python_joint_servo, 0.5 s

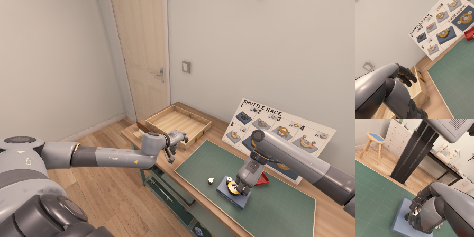R joints 69 32 -69 73 112 -95 -106, 522 -54 875, 0 -1 -100, -93 36 0, 10, tips 16 33 123, 25 60 124, 6 60 124, -13 40 61. L joints 10 83 -42 125 2 -36 74, 550 280 925, 34 4 -94, -92 21 -33, 69, tips 16 -4 124, 27 -89 125, 6 -89 125, -13 -40 67. Torso joints 669. Camera 127 45 1441, 71 41 -57, 50 -87 0
right.servo_j([1.202, 0.559, -1.209, 1.267, 1.947, -1.661, -1.859])
right.gripper.move(0.010)
right.move_thumb(0.016, 0.033, 0.123)
right.move_index(0.025, 0.060, 0.124)
right.move_middle(0.006, 0.060, 0.124)
right.move_ring(-0.013, 0.040, 0.061)
left.servo_j([0.170, 1.456, -0.728, 2.177, 0.040, -0.634, 1.291])
left.gripper.move(0.069)
left.move_thumb(0.016, -0.004, 0.124)
left.move_index(0.027, -0.089, 0.125)
left.move_middle(0.006, -0.089, 0.125)
left.move_ring(-0.013, -0.040, 0.067)
torso.move(0.669)

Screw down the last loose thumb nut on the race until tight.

right.servo_j([1.092, 0.807, -1.173, 1.570, 1.947, -1.226, -1.265])
right.gripper.move(0.000)
right.move_thumb(0.019, 0.052, 0.116)
right.move_index(0.024, 0.049, 0.121)
right.move_middle(0.006, 0.051, 0.120)
right.move_ring(-0.013, 0.041, 0.057)
left.servo_j([0.169, 1.460, -0.726, 2.178, 0.041, -0.633, 1.292])
left.move_index(0.028, -0.090, 0.125)
left.move_ring(-0.013, -0.041, 0.066)
torso.move(0.667)
